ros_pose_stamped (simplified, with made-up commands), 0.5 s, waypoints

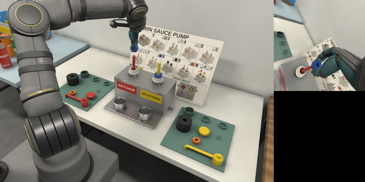R 545 67 251, 0 0 -100, 91 42 0, 26, tips 13 19 104, 19 58 105, 6 59 105. Base. Camera -136 -322 616, 70 38 -60, 49 -87 2
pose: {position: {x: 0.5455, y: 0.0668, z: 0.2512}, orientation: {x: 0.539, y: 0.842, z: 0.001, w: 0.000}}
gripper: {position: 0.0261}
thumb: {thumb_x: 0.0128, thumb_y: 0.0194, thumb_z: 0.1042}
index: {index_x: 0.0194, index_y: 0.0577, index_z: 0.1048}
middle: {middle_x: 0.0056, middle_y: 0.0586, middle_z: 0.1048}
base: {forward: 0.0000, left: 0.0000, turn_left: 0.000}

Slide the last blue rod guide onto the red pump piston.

pose: {position: {x: 0.5463, y: 0.0680, z: 0.2241}, orientation: {x: 0.539, y: 0.842, z: 0.001, w: 0.000}}
gripper: {position: 0.0112}
thumb: {thumb_x: 0.0138, thumb_y: 0.0308, thumb_z: 0.1019}
index: {index_x: 0.0186, index_y: 0.0519, index_z: 0.1033}
middle: {middle_x: 0.0054, middle_y: 0.0522, middle_z: 0.1029}
base: {forward: 0.0000, left: -0.0001, turn_left: 0.000}
